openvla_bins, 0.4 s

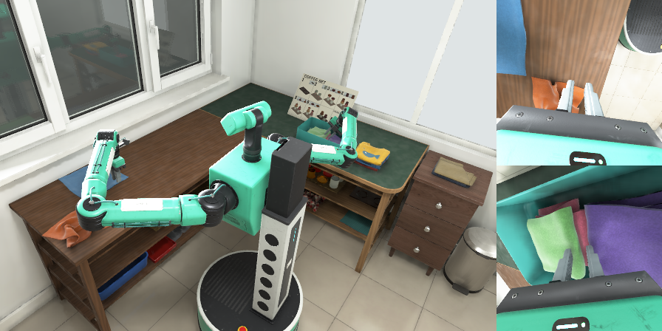R 501 -192 2224, -44 51 74, 67 73 -10, 24. L -585 56 1578, -5 80 59, 79 39 -47, 18. Base. Camera 1963, 5 -80 -60

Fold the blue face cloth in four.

132 107 106 104 146 102 56 128 128 128 128 128 128 43 128 128 128
